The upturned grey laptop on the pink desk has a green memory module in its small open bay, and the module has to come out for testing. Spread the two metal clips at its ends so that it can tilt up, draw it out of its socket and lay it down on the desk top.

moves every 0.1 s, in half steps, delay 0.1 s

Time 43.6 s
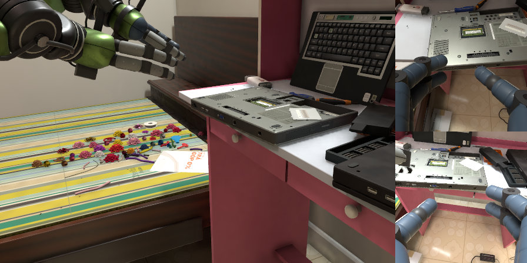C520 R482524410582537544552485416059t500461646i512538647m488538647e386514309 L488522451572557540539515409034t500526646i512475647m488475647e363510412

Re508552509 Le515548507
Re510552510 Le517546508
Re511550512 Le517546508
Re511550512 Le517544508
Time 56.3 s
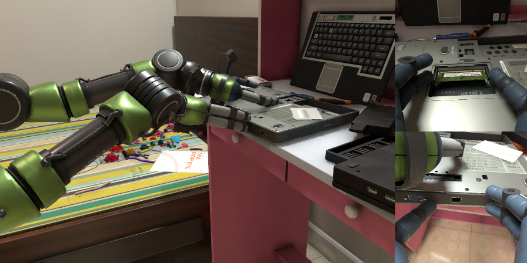C520 R517558437582537544552485416060t500461646i512538647m488538647e419554339 L538553467585526546544513411070t500544646i512457647m488457646e402540426

L499498498502500496500
hold
hold
hold
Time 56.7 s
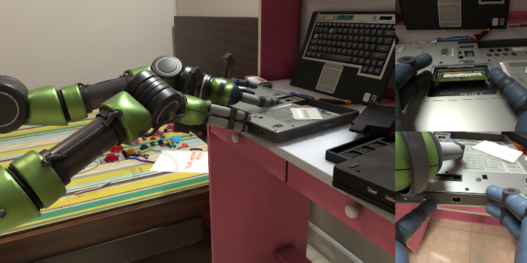C520 R517558437582537544552485416060t500461646i512538647m488538647e419554339 L538553467585524546544513411070t500544646i512457647m488457646e401540426

hold
L498500497
L499502498
L499504498
L497504499
L497506499
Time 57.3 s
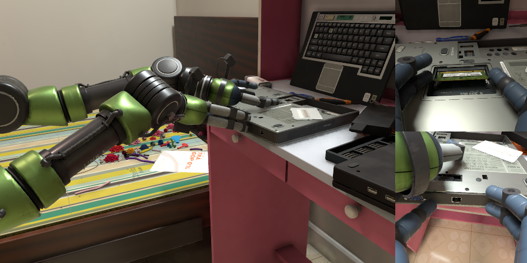C520 R517558437582537544552485416060t500461646i512538647m488538647e419554339 L538553467585523546544513411070t500544646i512457647m488457646e401540426

hold
L499498498
hold
hold
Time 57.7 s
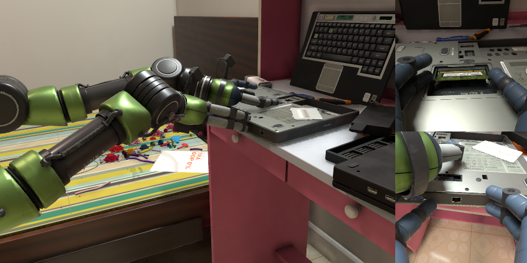C520 R517558437582537544552485416060t500461646i512538647m488538647e419554339 L538553468585524546544513411070t500544645i512457647m488457646e401540426

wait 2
Lt500501500
L498498497t500493500i500507500m500507500
Lt500488500i500512500m500512500
Lt500488500i500512500m500512500
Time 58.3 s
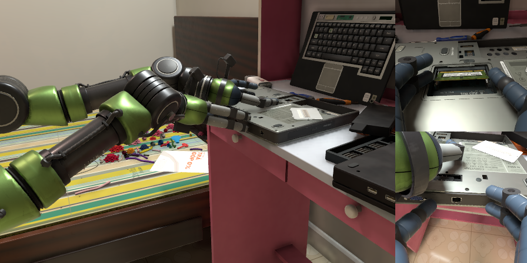C520 R517558437582537544552485416060t500461646i512538647m488538647e419554339 L538553467585524546544513411061t500540646i512462647m488461647e401540426

L496496498t500499500i500499500m500501500
L496498498t500491498i500506499m500508499
Lt500486497i500510498m500512498
Lt500485497i500512498
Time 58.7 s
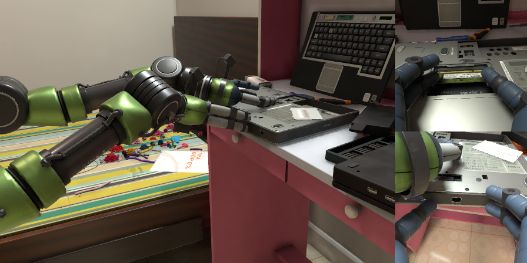C520 R517558437582537544552485416060t500461646i512538647m488538647e419554339 L538553467585524546544513411036t500525644i512473646m488472646e401540426

L498498497t500503501i500500501m500501500
L499498496m500496501
L500500493i500495501m500494501
Lm500495501
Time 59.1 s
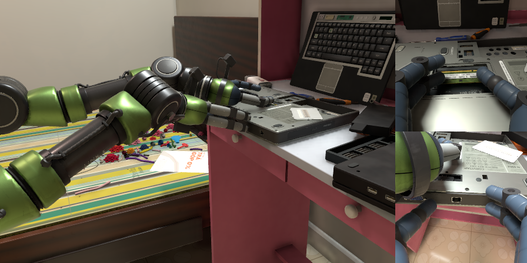C520 R517558437582537544552485416060t500461646i512538647m488538647e419554339 L538553467585524546544513411042t500530645i512471647m488472646e401540426

Lm500496501
L499498498
R496498498499500498500t500504500i500496500m500496500 L497494499t500504500i500495500m500493501
R487498492493498493500t500505500i500495500m500495500 L495472496t500505500m500493500
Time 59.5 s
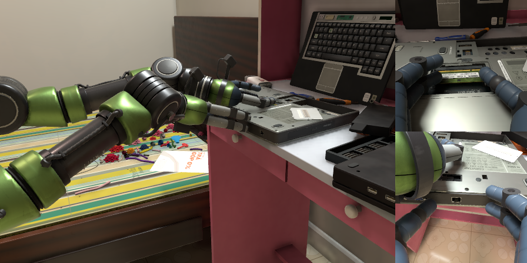C520 R517558437582537543552485416057t500462646i512536647m488536647e419554339 L538553466585524546544513411048t500533645i512469647m488467647e401540426

R475498485485494486500t500505500i500495500m500495500 L491450494498498504500t500504500m500493500
R464498483477492477500t500505499i500496499m500496499 L484442491491492511500
R460498484471490471500t500515496i500488498m500488498 L480450489485486517500m500501500
R463502492469488468500t500506499i500496499m500496499 L479466490481482522500m500503500
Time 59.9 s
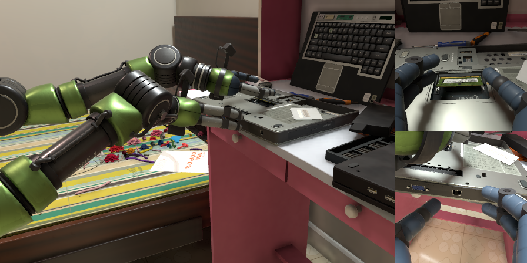C520 R511558435584532543552467422038t500473644i512528646m488528646e415557338 L536545465581532549548512413054t500535645i512466647m488462647e401541425

R470502499469488468500t500497501i500502501m500502501 L480478492479480526500
R476502507467488469500i500505501m500505501 L480484492479480526500
R480500514467488469500 L482486491479478526500
R482500517466488468500t500498500 L480490492479478526500
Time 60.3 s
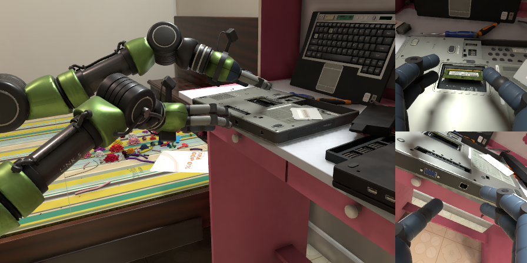C520 R508559435586526544550446432047t500467646i512531646m488531646e412558338 L533543465571547552555509417053t500535645i512466647m488465647e404538423

R485500520467490467500 L480492492479478529500
R487502523469490468500 L480492492479480529500
R489502522469488468500 L482494491478480527500
R488502525467488469500 L482494491479480526500
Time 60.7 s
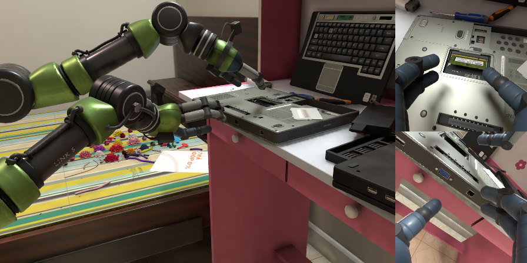C520 R506559440587516546541424449048t500467645i512532646m488532646e411558340 L529543463554566553564509424053t500535645i512466647m488465647e408532423

R490502524467488469500 L483494492479480526500
R491502526467488469500 L481494494479480526500
R492502527467488467500 L481494494479480526500
R492502527467488467500 L481496494478480527500
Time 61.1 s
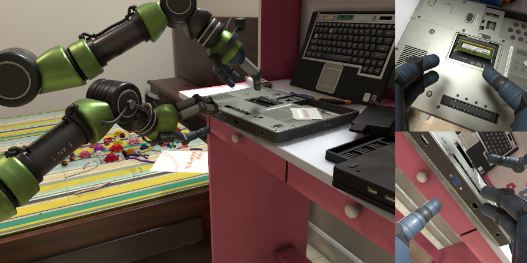C520 R505560444587510549530411466048t500467645i512532646m488532646e410556343 L526543462539578550570510430053t500535645i512466647m488465647e413524423

R493500529469488468500 L483496492479480526500
R494502531467490469500 L485496493483482524500
R499502530467490469500 L487496495486486519500
R505502535469488468500
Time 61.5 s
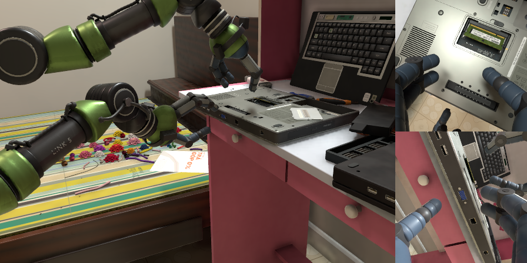C520 R504560449585504553514402485048t500467645i512532646m488532646e410554347 L524543461522587544576513436053t500535645i512466647m488465647e417514424

R513500540470488470500
R528500541478492479500
R539498539487496487500
R534498525 L498498497
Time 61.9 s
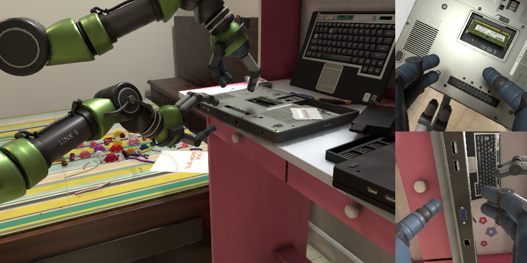C520 R508560456582500557500400499048t500467645i512532646m488532646e413548353 L523543461520588543576514437053t500535645i512466647m488465647e418513425

hold
hold
hold
hold
hold
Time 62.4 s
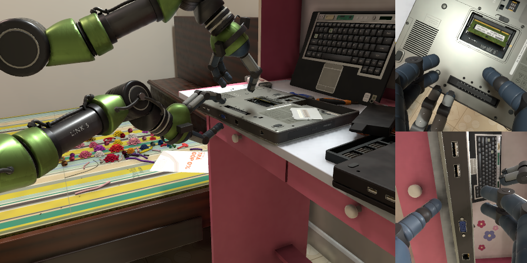C520 R510560458582500557500400500048t500467645i512532646m488532646e415545355 L523543461520588543576514437053t500535645i512466647m488465647e418513425

hold
Rt500504500i500496500m500496500
Rt500512500i500488500m500488500
hold
Rt500512500i500488500m500488500
Rt500503500i500499500m500499500
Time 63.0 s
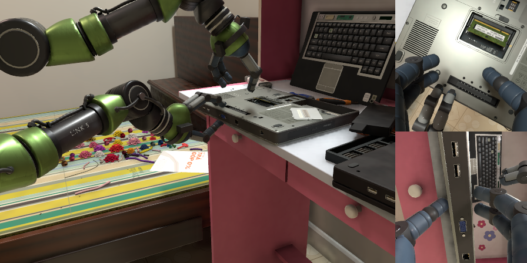C520 R510560458582500557500400500024t500479646i512520647m488520647e415545355 L523543461520588543576514437053t500535645i512466647m488465647e418513425

Rt500509497i500493498m500493498
Rt500521490i500484493m500484493
Rt500531483i500475489m500475489
Rt500529484
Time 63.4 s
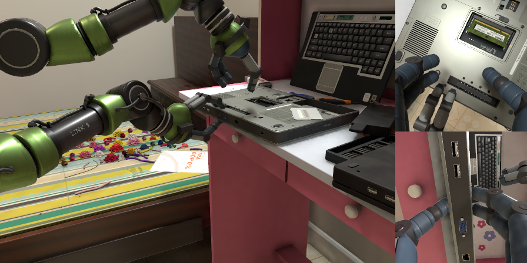C520 R511560458582500557500400500019t500482644i512518645m488518645e415545355 L523543461520588543576514437053t500535645i512466647m488465647e418513425

Rt500529484i500476490m500476490
Rt500528485i500477491m500477491
hold
hold
R493500493499496503500
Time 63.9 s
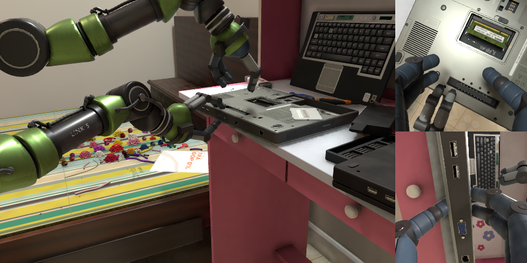C520 R511560458582499557499400500018t500482644i512517645m488517645e415545355 L523543461520588543576514437053t500535645i512466647m488465647e418513425

R489500488499492503500
R483500478499486503500
R477500470498482504500
R474500462498476504500
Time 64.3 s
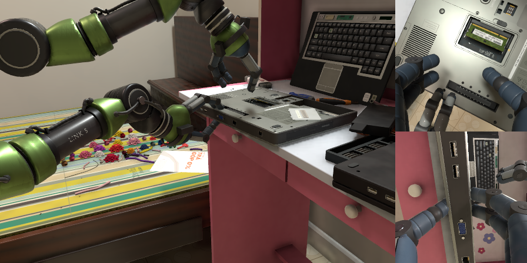C520 R508560455577499564499400499018t500482644i512517645m488517645e414549351 L523543461520588543576514437053t500535645i512466647m488465647e418513425

R472500456497472502500
R473500453498472501500
R474500452498470501500
R478500454499472503500
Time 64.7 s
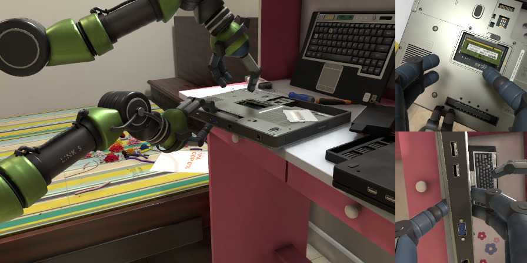C520 R504560448566499575499400499018t500482644i512517645m488517645e412556342 L523543461520588543576514437053t500535645i512466647m488465647e418513425

R480500456499472503500
R483500461498476501500
R487500467498482501500
R490500475497486502500
